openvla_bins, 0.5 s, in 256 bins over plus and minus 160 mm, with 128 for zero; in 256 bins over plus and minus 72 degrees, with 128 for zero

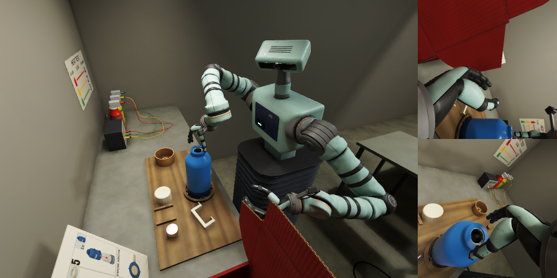R -47 24 763, -2 85 53, -67 -40 62, 76, tips 12 -5 104, 18 84 106, 4 84 105. L 130 168 579, -79 -55 26, 61 -74 29, 31, tips 13 -19 104, 18 -61 105, 4 -64 105. Base. Camera 707, 1 -84 -54

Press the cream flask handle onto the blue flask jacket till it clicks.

97 84 141 111 79 108 232 128 128 128 128 127 128 128 128 128 78 146 215 115 152 131 121 127 131 129 128 125 129 128 127 129 128 128 128
